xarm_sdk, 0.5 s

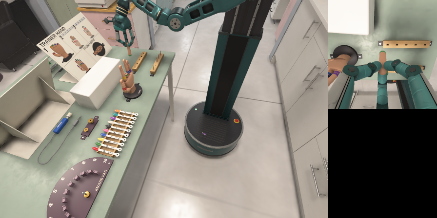R 227 -571 1065, 0 -2 -100, -92 38 -1, 7, tips 0 -11 152, 10 6 152, -11 6 152. Base. Camera 922 9 1556, -54 -30 -79, -41 91 -7
arm.set_servo_cartesian([227.3, -571.3, 1065.4, -179.4, -1.1, -112.5])
arm.set_gripper_position(39)
arm.move_thumb(0.0, -10.8, 151.7)
arm.move_index(10.2, 5.9, 151.5)
arm.move_middle(-10.9, 6.3, 152.5)
base.move(0.0, 0.0, 0.0)

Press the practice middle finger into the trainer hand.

arm.set_servo_cartesian([342.3, -545.0, 1090.1, -179.4, -0.5, -112.5])
arm.set_gripper_position(0)
arm.move_thumb(0.0, 4.6, 143.0)
arm.move_index(-8.3, -5.2, 138.9)
arm.move_middle(9.6, -5.4, 138.8)
